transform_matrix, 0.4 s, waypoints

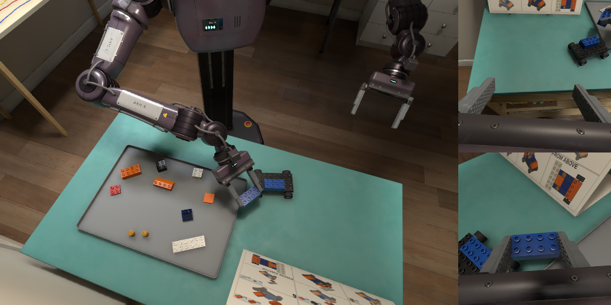R 619 -17 93, 71 36 -60, 45 -89 0, 62. L 493 392 200, 61 -46 -64, -61 -80 0, 110. Base. Camera 883 -130 807, -50 10 -86, 20 98 0
right matrix: 0.542 0.447 0.712 0.619 0.266 -0.895 0.359 -0.017 0.797 -0.005 -0.604 0.093; gripper: 0.062
left matrix: 0.510 -0.605 0.611 0.493 -0.390 -0.796 -0.463 0.392 0.766 -0.002 -0.642 0.200; gripper: 0.110
base: 0.000 0.000 0.000

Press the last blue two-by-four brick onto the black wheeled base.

right matrix: 0.606 -0.028 0.795 0.569 -0.020 -1.000 -0.021 0.055 0.795 -0.003 -0.606 0.104; gripper: 0.052
left matrix: 0.511 -0.606 0.610 0.493 -0.391 -0.796 -0.462 0.391 0.766 -0.003 -0.643 0.200
